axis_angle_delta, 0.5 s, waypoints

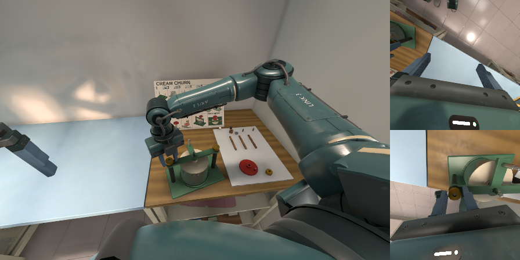R 407 -69 1013, -1 0 -100, 14 -99 0, 36. L 338 214 1201, 0 0 -100, 0 100 0, 110. Base. Camera 106 -35 1410, 69 -31 -66, -42 -91 0

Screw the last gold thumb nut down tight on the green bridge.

right position: 0.0 0.0 0.0; rotation: 0.00 0.00 1.00 63.0
left position: 0.0 0.0 0.0
base: 0.0 0.0 0.0
